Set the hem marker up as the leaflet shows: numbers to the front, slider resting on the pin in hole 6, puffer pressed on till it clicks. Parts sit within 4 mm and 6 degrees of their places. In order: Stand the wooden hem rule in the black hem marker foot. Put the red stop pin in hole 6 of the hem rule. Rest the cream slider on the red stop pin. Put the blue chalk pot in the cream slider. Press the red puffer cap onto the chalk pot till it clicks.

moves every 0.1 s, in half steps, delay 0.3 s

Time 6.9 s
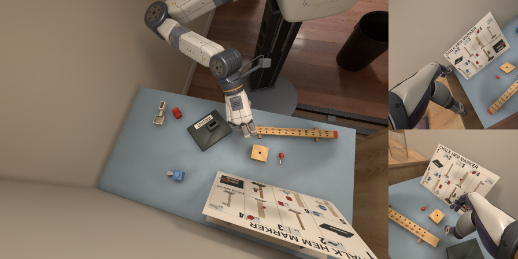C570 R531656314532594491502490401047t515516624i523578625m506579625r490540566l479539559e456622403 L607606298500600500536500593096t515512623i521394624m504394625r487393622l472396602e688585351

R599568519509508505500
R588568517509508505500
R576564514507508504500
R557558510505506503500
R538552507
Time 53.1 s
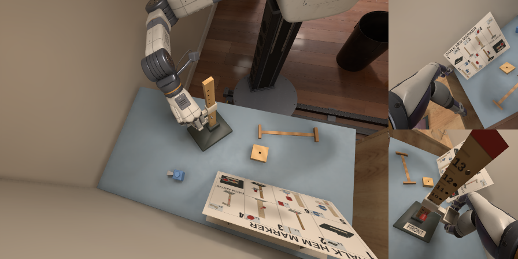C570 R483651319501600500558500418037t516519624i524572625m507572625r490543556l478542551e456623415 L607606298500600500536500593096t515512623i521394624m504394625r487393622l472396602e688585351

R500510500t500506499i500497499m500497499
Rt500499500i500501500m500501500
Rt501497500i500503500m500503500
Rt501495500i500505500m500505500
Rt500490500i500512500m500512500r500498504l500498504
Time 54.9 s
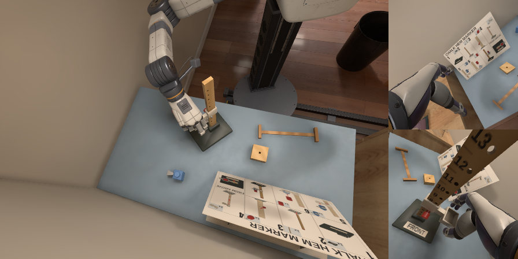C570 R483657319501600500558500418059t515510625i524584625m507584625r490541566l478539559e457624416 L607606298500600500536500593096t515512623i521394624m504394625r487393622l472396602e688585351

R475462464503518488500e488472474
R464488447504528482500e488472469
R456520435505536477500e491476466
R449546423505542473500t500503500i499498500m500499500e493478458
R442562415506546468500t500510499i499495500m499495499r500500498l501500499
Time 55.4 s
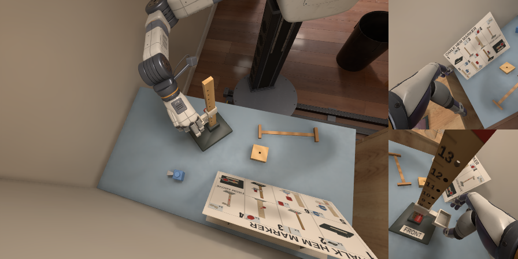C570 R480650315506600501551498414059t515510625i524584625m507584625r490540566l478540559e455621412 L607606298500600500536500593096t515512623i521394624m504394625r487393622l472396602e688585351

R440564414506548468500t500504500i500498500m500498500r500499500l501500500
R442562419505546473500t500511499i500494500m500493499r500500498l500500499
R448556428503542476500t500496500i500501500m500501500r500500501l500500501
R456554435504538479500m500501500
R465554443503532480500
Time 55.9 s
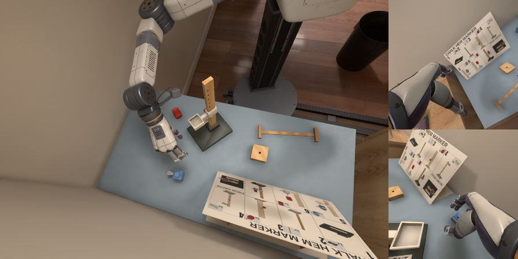C570 R468660296530595500517495402049t515516624i523580625m506581625r490540565l479539559e454615401 L607606298500600500536500593096t515512623i521394624m504394625r487393622l472396602e688585351

R475556449503528483500
R488558462503520488500
R499554476501512494500
R505542489499506497500
R505522496
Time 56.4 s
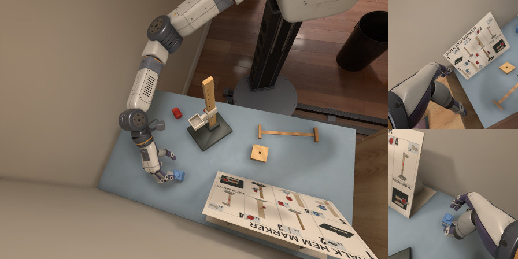C570 R458673280546588492486499401053t515513624i523581625m506581625r490540566l479539559e460625387 L607606298500600500536500593096t515512623i521394624m504394625r487393622l472396602e688585351

hold
hold
hold
hold
R504516498
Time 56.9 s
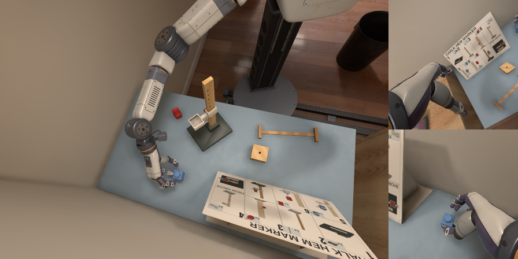C570 R458682277549587490480500402054t515512624i523581625m506581625r490540566l479539559e464630383 L607606298500600500536500593096t515512623i521394624m504394625r487393622l472396602e688585351

R507530497
R509536496
R508530498t500506500i500495500m500495500
R507524500502500501500
R504520500i500495500
Rt500504500i500495500m500496500
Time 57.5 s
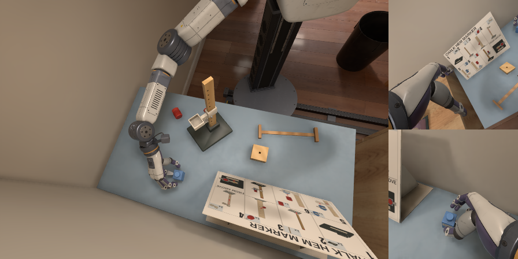C570 R460687276549587490480500402054t515512624i523581625m506581625r490540566l479539559e466633382 L607606298500600500536500593096t515512623i521394624m504394625r487393622l472396602e688585351

Rt500503500i500495500m500496500
R500500500t500503500i500495500m500496500
R500500500t500503500i500495500m500496500
Rt500504500i500495500m500496500
Ri500495500m500496500
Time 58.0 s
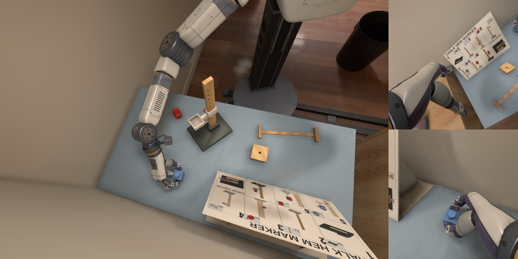C570 R460690276549587490480500402038t515520624i523573625m506574625r490540566l479539559e467634381 L607606298500600500536500593096t515512623i521394624m504394625r487393622l472396602e688585351

Rt500499500i500500499m500496500
Rt500504499i500497499m500499500
Rt501513498i499494499m500496499r500500498l500500498
Rt501522495i499490498m500493497r500500497
Rt502523494i499489497m499491496l501500497
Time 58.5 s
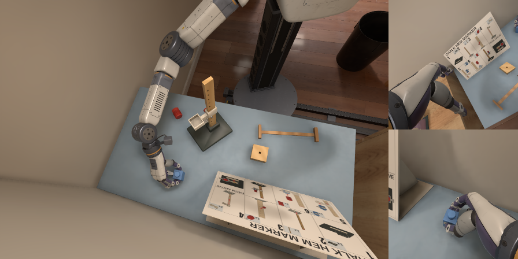C570 R460690276549587490480500402034t515520624i524569625m506569625r490540566l479539559e467634381 L607606298500600500536500593096t515512623i521394624m504394625r487393622l472396602e688585351

R500492500i499487496m499490496r500500497
R501476503500498500500i499487497r500500497l501501498
R504456509500494500500m500490497l500500498
R509442520501490498500t502522494i498488497r500500497l500500498
R513430532501482498500
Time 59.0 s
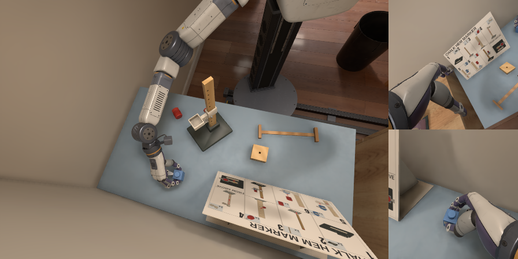C570 R460689276549587490480500402030t515523624i524568625m506569625r490540562l479540556e467634381 L607606298500600500536500593096t515512623i521394624m504394625r487393622l472396602e688585351

R518424544501474498500r500501497l500501498
R523420554501466498500
R527418563502462497500e468448537
R529416567502460497500r500501498l500501498
R529418567502462497500
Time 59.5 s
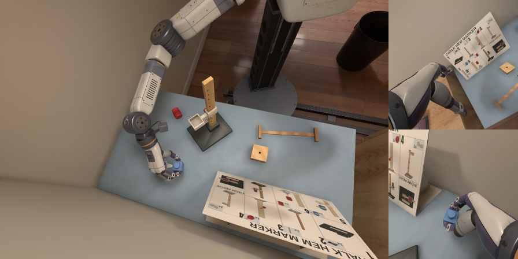C570 R463674284550587498494501400030t515523624i523568626m507569625r490540559l479540553e461627387 L607606298500600500536500593096t515512623i521394624m504394625r487393622l472396602e688585351

R532420567501462498500
R533426565501462498500r499501499
R535432562501464498500
R535440557501468498500
R534450552501472498500
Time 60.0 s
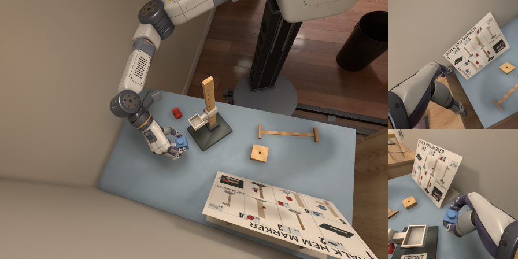C570 R471653301549586515526502403030t515523624i523568626m507569625r490542556l478542551e454615395 L607606298500600500536500593096t515512623i521394624m504394625r487393622l472396602e688585351

R533460546501476498500
R530476540501480498500
R525494532499482497500
R517510522499488497500
R509520512501494498500
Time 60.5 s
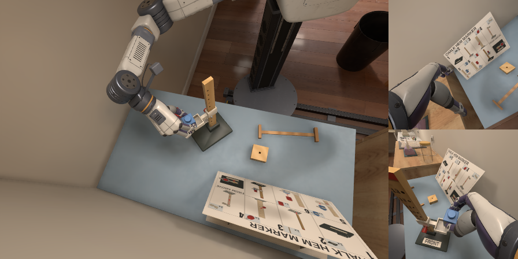C570 R479641314544586526549502413030t515523624i523568626m507569625r490542556l478542551e453614400 L607606298500600500536500593096t515512623i521394624m504394625r487393622l472396602e688585351

R504518505
R502510501500498500500
hold
hold
hold
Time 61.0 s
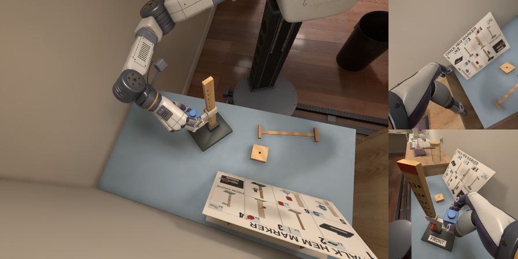C570 R482643318543585530555502416030t515523624i523568626m507569625r490542556l478542551e454617402 L607606298500600500536500593096t515512623i521394624m504394625r487393622l472396602e688585351

hold
R500502500501500498500
R502504501502500497500
R502508501502500497500
R499510502
R499512502
R500514500
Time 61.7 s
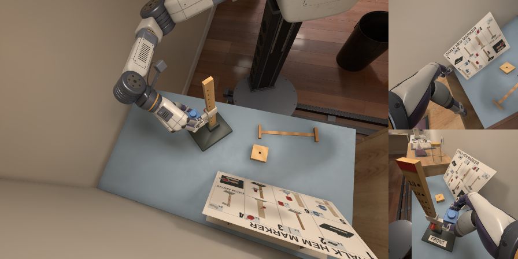C570 R483644318544584531556501417030t515523624i523568626m507569625r490542556l478542551e454617402 L607606298500600500536500593096t515512623i521394624m504394625r487393622l472396602e688585351

R500512500t503522494r500501500
R500506500
hold
hold
R500508500e497492501
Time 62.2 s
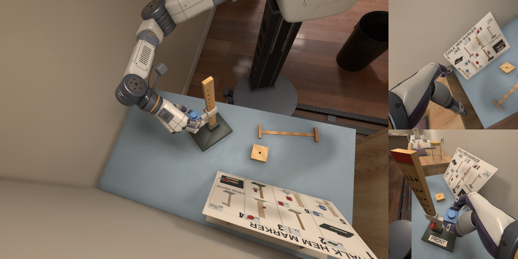C570 R482647319544584531555501417030t515523624i523568626m507569625r490542556l478542551e454618402 L607606298500600500536500593096t515512623i521394624m504394625r487393622l472396602e688585351

R500516500e499496502
R502518501
R502514501t502517496i499491498m499493498
R500508500t501506499i500497499m500497499
Rt500499500i500501500m500501500
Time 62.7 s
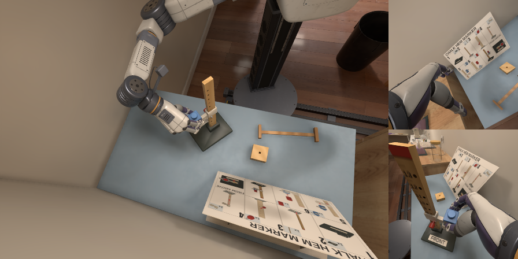C570 R482649319544584531556501417030t515523624i523568626m507569625r490543556l478542551e454618403 L607606298500600500536500593096t515512623i521394624m504394625r487393622l472396602e688585351

Rt500497500i500503500m500503500
Rt500495500i500505500m500505500
Rt500490500i500513500m500511500r500498503l501498502
Rt500493500i500510500m500509500r500498507l501497503
Ri500506500r500500505l500498505
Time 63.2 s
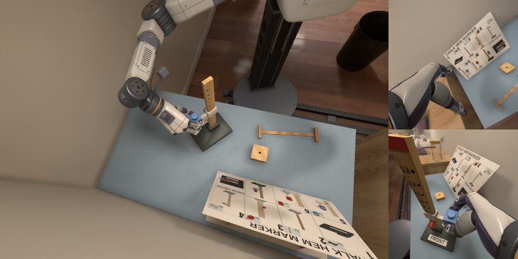C570 R482650319544584531555501417035t516520624i524571626m506571625r490543556l478542551e455619403 L607606298500600500536500593096t515512623i521394624m504394625r487393622l472396602e688585351

Rr500500503l500499504
Rr500500502
Rr500500502l501500502
Rr500500502
Rr500500502l501500502
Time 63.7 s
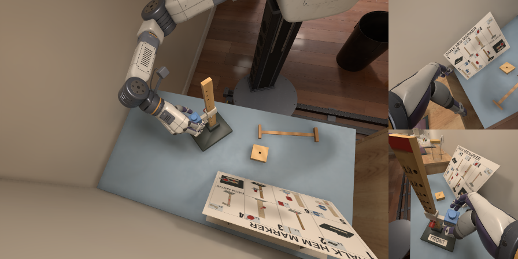C570 R483650319544584531555501417053t515513624i524581626m506581625r490541562l478539556e455619403 L607606298500600500536500593096t515512623i521394624m504394625r487393622l472396602e688585351

Rl500500502
hold
Rr500499501
R495490497500498500500
R486472496498494503500r500499501
R474452496494488506500
R466442502490482508500
R462444512488474512500
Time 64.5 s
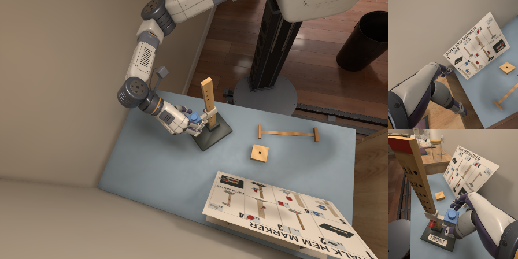C570 R482649318544584531556501417053t515513624i524581626m506581625r490540566l479539559e454618402 L607606298500600500536500593096t515512623i521394624m504394625r487393622l472396602e688585351

R461450525486466515500
R463464536483460516500
R466480543482456514500
R471502543482454514500
R476518539482452510500
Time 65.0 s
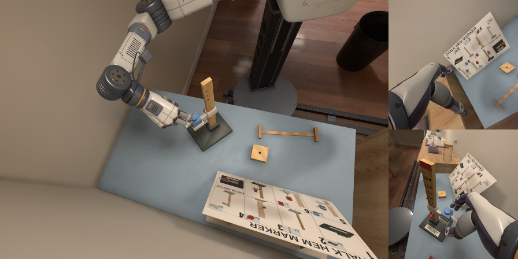C570 R473636321529591530572500431053t515513624i524581626m506581625r490540566l479539559e453611399 L607606298500600500536500593096t515512623i521394624m504394625r487393622l472396602e688585351

R480534537484452507500e499502513
R483546532485452505500e496492514
R484554530485450505500e495486516
R485562528485450502500e496488514
R485570528486450500500e498494511
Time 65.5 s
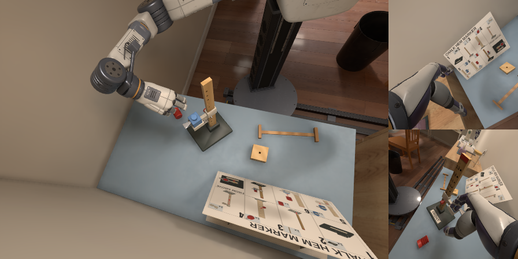C570 R465640331510597523594498465053t515513624i524581626m506581625r490540566l479539559e453614401 L607606298500600500536500593096t515512623i521394624m504394625r487393622l472396602e688585351

R484576530486450500500e498494511
R483580532487450499500e498492511
R483582532487452499500e499498509
R485580528488456500500e501506506
R486578527488462500500e501508503
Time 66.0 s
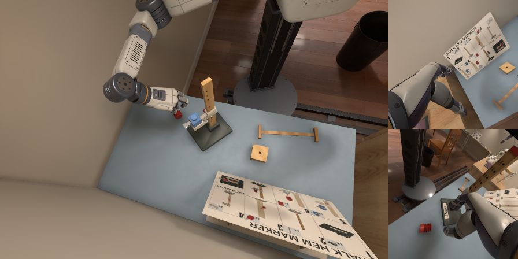C570 R461657338501599512600498507053t515513624i524581626m506581625r490540566l479539559e452611404 L607606298500600500536500593096t515512623i521394624m504394625r487393622l472396602e688585351

R486576522491466499500e503512499
R488574519491472499500e503510499
R493566512493480500500
R495556509496488500500
R498538503498494499500
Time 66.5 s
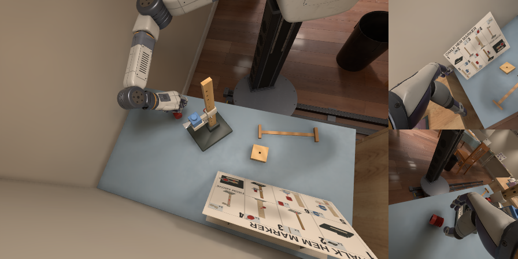C570 R457676344500600503591499541053t515513624i524581626m506581625r490540566l479539559e452612406 L607606298500600500536500593096t515512623i521394624m504394625r487393622l472396602e688585351

R500518500
hold
hold
hold
hold
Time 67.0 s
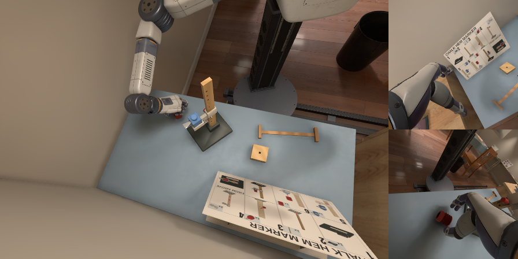C570 R456686346500600500588500548053t515513624i524581626m506581625r490540566l479539559e453615404 L607606298500600500536500593096t515512623i521394624m504394625r487393622l472396602e688585351

R500514500
R499530502
R499536502
R500532500499498502500t500505500i500495500m500495500
R500526500
R500520500t499505500i500495500m500495500
Rt499504500i500494500m500495500
